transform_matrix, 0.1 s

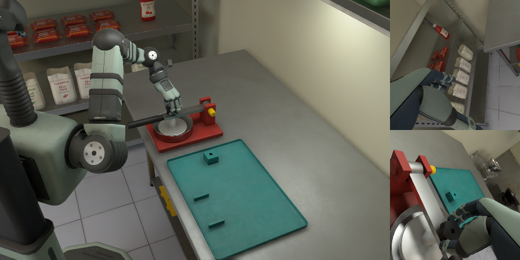R 468 -244 124, 1 0 -100, -48 -88 0, 32, tips 8 15 104, 19 58 105, 3 61 105, -11 52 102. L 429 343 320, 0 0 -100, -100 0 0, 81, tips 13 10 103, 18 -89 104, 3 -89 105, -11 -90 102. Base. Camera -524 -677 915, 73 26 -64, 33 -95 -1
right matrix: 0.879 -0.476 0.007 0.468 -0.476 -0.879 -0.001 -0.244 0.007 -0.002 -1.000 0.124; gripper: 0.032; thumb: 0.008 0.015 0.104; index: 0.019 0.058 0.105; middle: 0.003 0.061 0.105; ring: -0.011 0.052 0.102
left matrix: 0.000 -1.000 -0.002 0.429 -1.000 0.000 -0.001 0.343 0.001 0.002 -1.000 0.320; gripper: 0.081; thumb: 0.013 0.010 0.103; index: 0.018 -0.089 0.104; middle: 0.003 -0.089 0.105; ring: -0.011 -0.090 0.102
base: 0.000 0.000 0.000

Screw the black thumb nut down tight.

right matrix: 0.875 -0.484 0.002 0.467 -0.484 -0.875 0.001 -0.243 0.002 -0.002 -1.000 0.124; thumb: 0.007 0.016 0.104; middle: 0.003 0.062 0.105; ring: -0.011 0.053 0.102
